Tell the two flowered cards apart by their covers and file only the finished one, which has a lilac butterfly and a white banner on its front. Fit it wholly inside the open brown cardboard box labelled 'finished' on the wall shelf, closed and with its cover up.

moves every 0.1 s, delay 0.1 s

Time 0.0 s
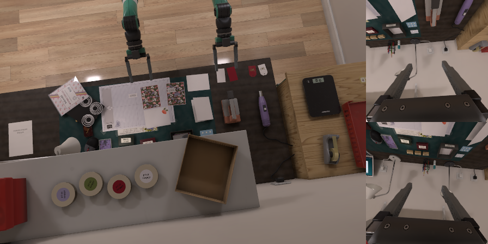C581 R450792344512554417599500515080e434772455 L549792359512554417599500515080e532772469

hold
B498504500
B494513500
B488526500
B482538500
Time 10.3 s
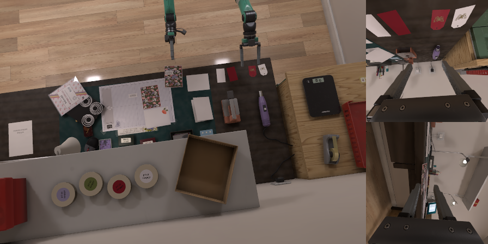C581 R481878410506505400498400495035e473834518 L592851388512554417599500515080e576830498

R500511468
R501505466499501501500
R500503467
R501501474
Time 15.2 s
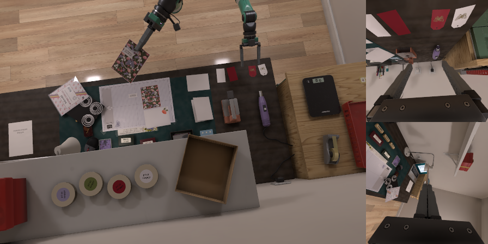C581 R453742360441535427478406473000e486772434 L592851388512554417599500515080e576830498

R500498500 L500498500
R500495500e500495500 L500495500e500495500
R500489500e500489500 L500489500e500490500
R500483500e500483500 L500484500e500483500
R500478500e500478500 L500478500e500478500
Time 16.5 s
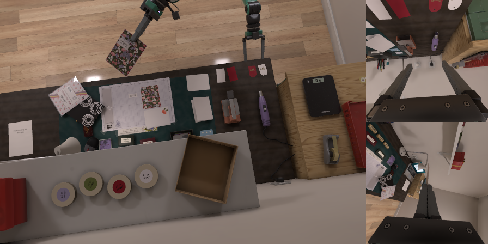C581 R453722360441534427478406473000e486753434 L592831388512554417599500515080e576813498

R500471500e500471500 L500471500e500471500
R500472500e500472500 L500472500e500471500
R500472500e500472500 L500472500e500471500
R500471500e500471500 L500471500e500471500
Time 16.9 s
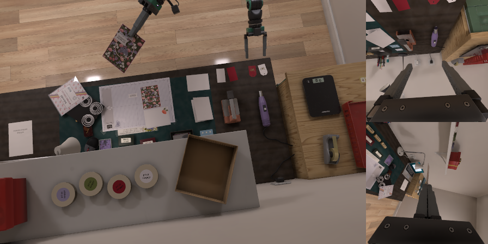C581 R453713360441534427478406473000e486744434 L592822388512554417599500515080e576804498

R500471500e500471500 L500472500e500471500
R500470500e500470500 L500470500e500471500
R500471500e500471500 L500471500e500471500
R500472500e500472500 L500472500e500471500
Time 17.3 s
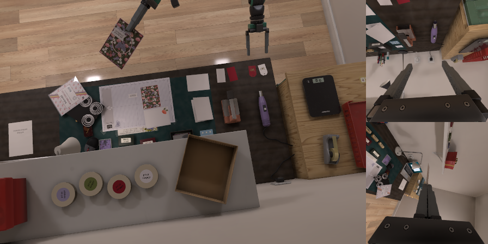C581 R453704360441534427478406473000e486735434 L592813388512554417599500515080e576795498

R500472500e500472500 L500472500e500471500
R500471500e500471500 L500471500e500471500
R500471500e500471500 L500470500e500471500
R500471500e500471500 L500471500e500471500
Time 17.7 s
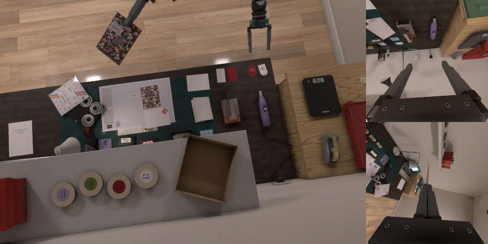C581 R453695360441534427478406473000e486727434 L592804388512554417599500515080e576786498

R500472500e500472500 L500472500e500471500
R500471500e500471500 L500472500e500471500
R500472500e500471500 L500472500e500471500
R500471500e500471500 L500471500e500471500
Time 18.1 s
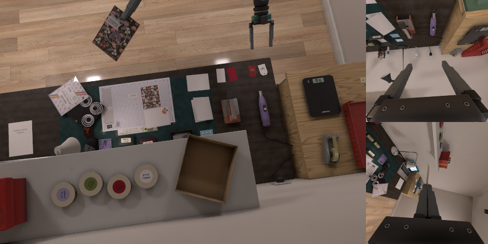C581 R453686360441534427478406473000e486718434 L592795388512554417599500515080e576777498

R500472500e500471500 L500471500e500471500
R500472500e499472500 L500472500e500471500
R500475500e499474500 L500474500e500471501
R500479500e499478501 L500479500e500473501
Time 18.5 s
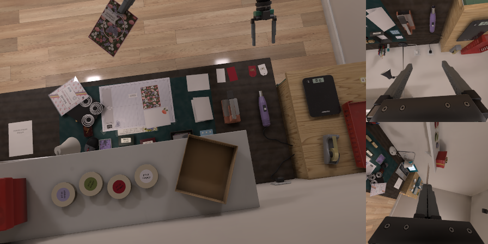C581 R453677360441534427478406473000e486709434 L592786388512554417599500515080e576768498

R500484500 L500484500e500479501
R500490500
hold
hold
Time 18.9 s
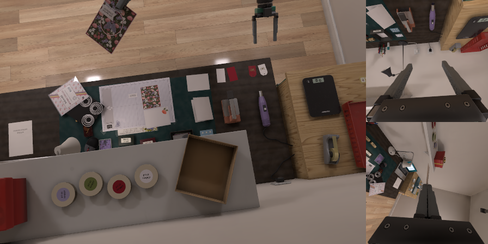C581 R453673360441534427478406473000e486703434 L592781388512554417599500515080e576761498

hold
hold
hold
B501499501
B507496505
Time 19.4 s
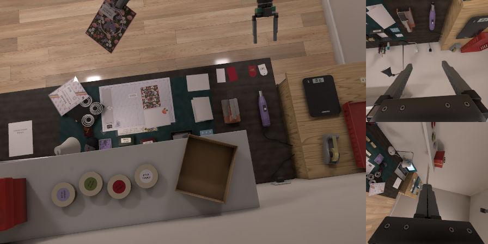C581 R453672360441534427478406473000e486703434 L592781388512554417599500515080e576761498

B516493513
B527488521
B536484529
B545480536
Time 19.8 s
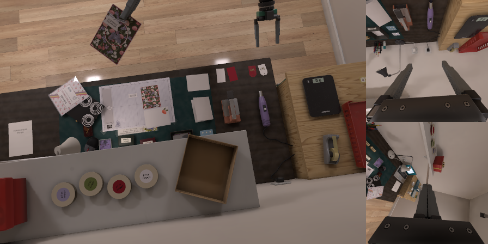C581 R458673348445534424480406472000e487703427 L595781383516554417598500519080e575761494

B552478541
B558476545
B562475549
B564474551
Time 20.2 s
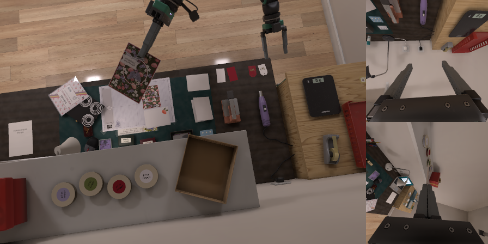C581 R473672318454534418483406470000e492703401 L606781369526554420595500531080e571761478

B564474550
B562475549
B558476546
B553478542
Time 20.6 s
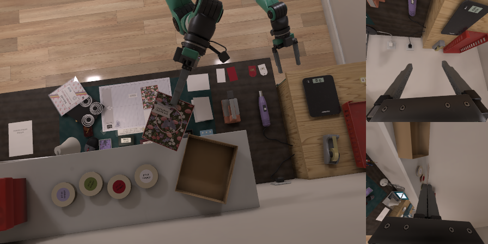C581 R497672284467534412488406468000e503703369 L620781355537554425590500545080e570761457

B546480537
B538484531
B529487524
B519492516
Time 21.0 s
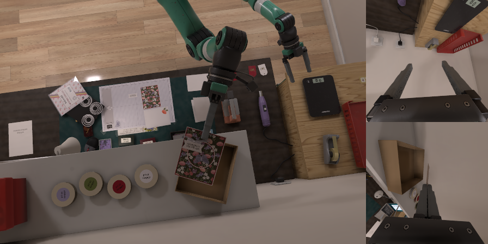C581 R516672263476534409491406467000e514703347 L632781346545554429584500554080e572761441

B509496507
hold
hold
hold
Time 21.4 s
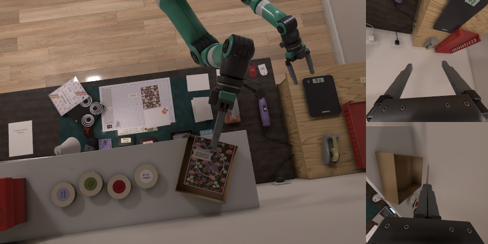C581 R520672259478534409492406467000e518703341 L634781344546554430583500555080e572761437

hold
hold
R500518496506500498500
R501534493512500497500
R500542490514500497500
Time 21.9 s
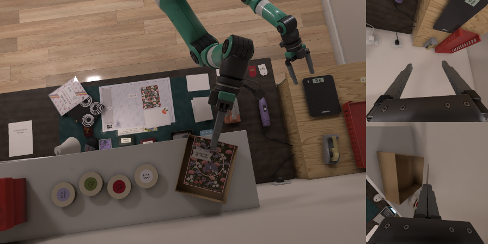C581 R520675259478537410491407464000e517703341 L634781345546554430583500555080e572761437

R499540489512500497500
R498534488508500498500
R497528487505500499500
R498519490503500499500
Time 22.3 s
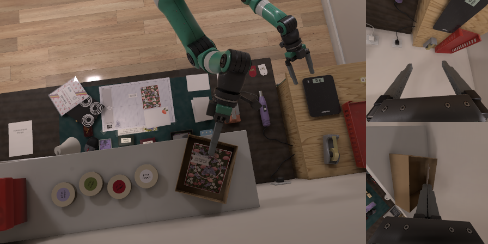C581 R520687255479548415489412453000e515704339 L634781344546554430583500555080e572761437

hold
hold
hold
hold
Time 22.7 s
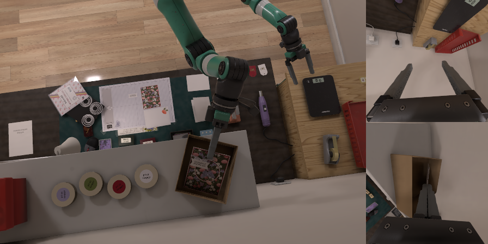C581 R519690253480550416488413452000e513705339 L634781344546554430583500555080e572761437

R500500500500500500514
hold
hold
hold
R500501500501500500500
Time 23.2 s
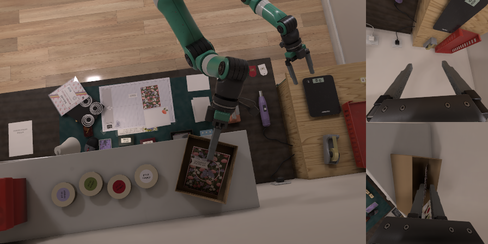C581 R519690253480550416488413452014e513705339 L634781344546554430583500555080e572761437

R500504501507500498500
R500507501514500497500
R500509502519500495500
R501510502522500495500
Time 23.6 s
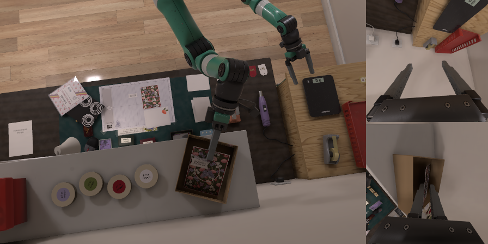C581 R519692253481557420486418445014e513702338 L634781344546554430583500555080e572761437

R501510503523500494500
R501509504522500494500
R501502507
R501495510
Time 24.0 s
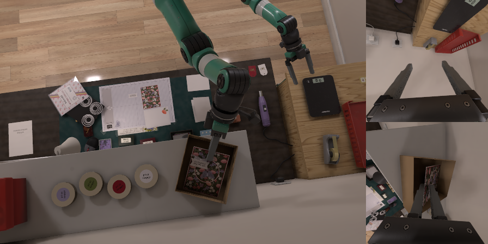C581 R520695254484575436482434427014e510688335 L634781344546554430583500555080e572761437

R502489512502500499500
R503484512497500500509
R504478513491500503500
R504471515484500505519
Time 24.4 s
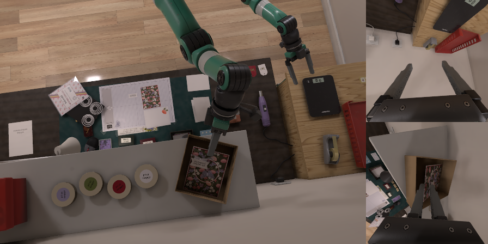C581 R520691258485577437482436426014e510683335 L634781344546554430583500555080e572761437

R505467519479500506500
R506466523476500506516
R507469530475500506500
R509472535475500506514
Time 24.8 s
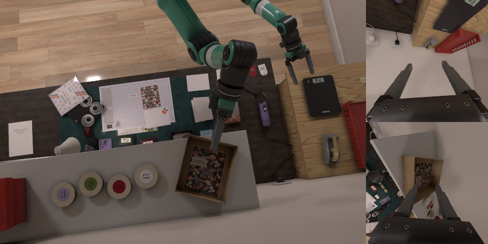C581 R522681263482560422486420441047e516692338 L634781344547554430583500555080e572761437

R510475540475501507500
R510478540476501507500
R506484531482501505500
R503491519
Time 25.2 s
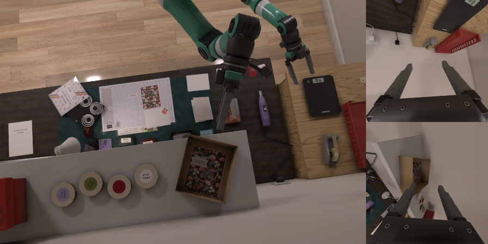C581 R525674275479537410491407464060e524705346 L634781344547554430583500555080e572761437

hold
hold
hold
hold
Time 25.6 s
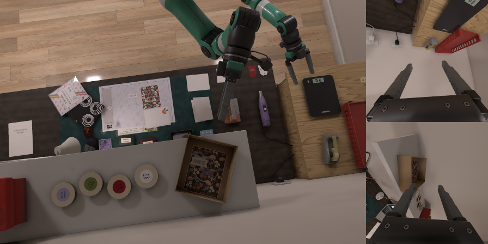C581 R525672278478531407493405470060e527709350 L634781344547554430583500555080e572761437

hold
hold
hold
hold
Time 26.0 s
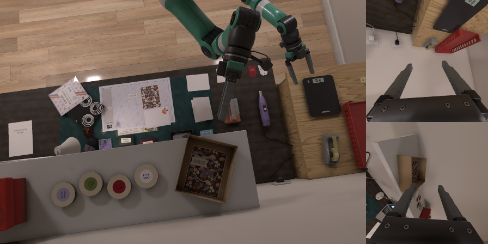C581 R525672278478531407493405470060e527709350 L634781344546554430583500555080e572761437

hold
hold
hold
hold
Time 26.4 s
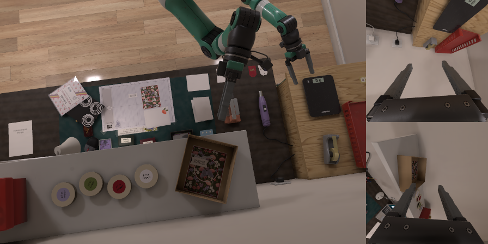C581 R525672278478531408493405470060e527709350 L634781344546554430583500555080e572761437

done
